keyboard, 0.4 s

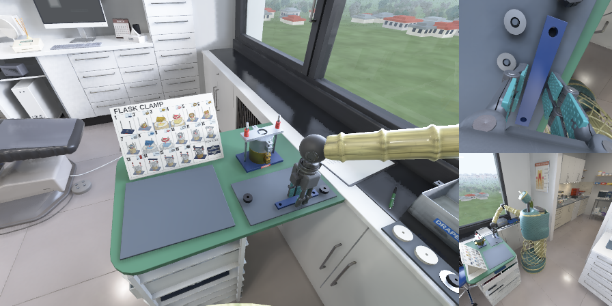R 256 627 490, 0 100 0, 37 0 -93, 36. Base. Head -5 40. Camera 656, 0 64 76, 100 0 0

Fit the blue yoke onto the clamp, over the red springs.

> d1 f1
